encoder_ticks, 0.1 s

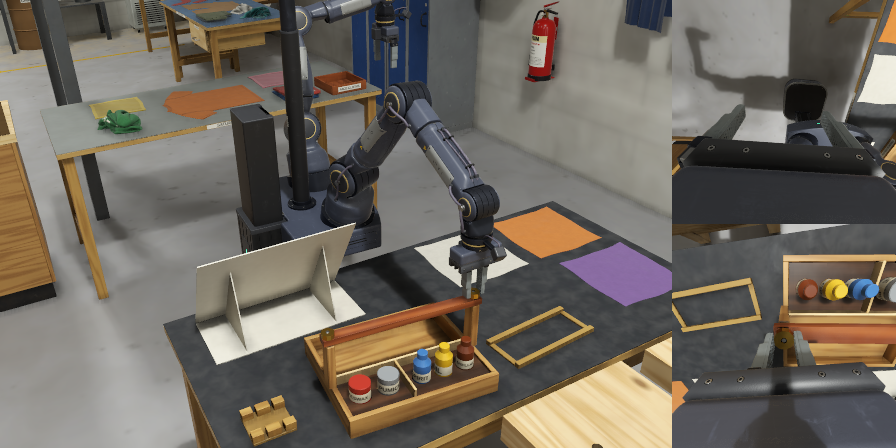R joints 68 22 -18 78 6 61 2, 130 -694 204, 1 -1 -100, -100 -4 -1, 27. L joints -8 8 3 73 -21 103 7, 408 272 483, 0 0 -100, 0 -100 0, 110. Torso joints 591. Base. Camera -620 -1711 1060, 33 81 -48, 92 -40 -4
2825,2295,1843,2933,2112,2743,2069,27,1959,2135,2084,2879,1814,3215,2128,110,591,0,0,2048

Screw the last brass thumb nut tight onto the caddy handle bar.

2792,2299,1797,2933,2132,2744,2284,25,1959,2135,2084,2879,1814,3215,2128,110,591,0,0,2048
